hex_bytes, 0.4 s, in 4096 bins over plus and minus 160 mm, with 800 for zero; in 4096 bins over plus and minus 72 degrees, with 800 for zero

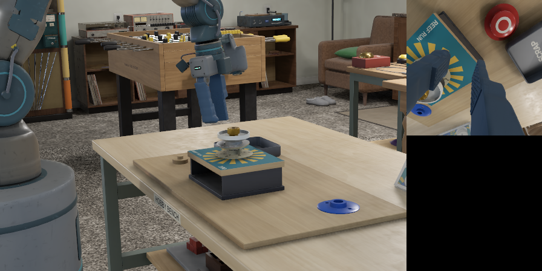R 29 309 1572, 14 99 -4, 52 -4 85, 35. Camera 460, -1 22 98, 100 4 0

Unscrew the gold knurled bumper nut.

4F76257B3889876C559D7
